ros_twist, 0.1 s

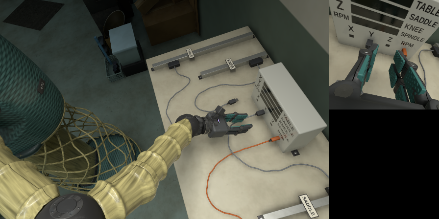R 916 -200 103, 90 7 -43, 8 -100 1, 34. Camera 733 -536 891, -12 50 -86, 97 -11 -20

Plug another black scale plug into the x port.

twist: {linear: {x: -0.166, y: 0.163, z: -0.028}, angular: {x: 0.00, y: 0.00, z: -0.11}}
gripper: {position: 0.034}
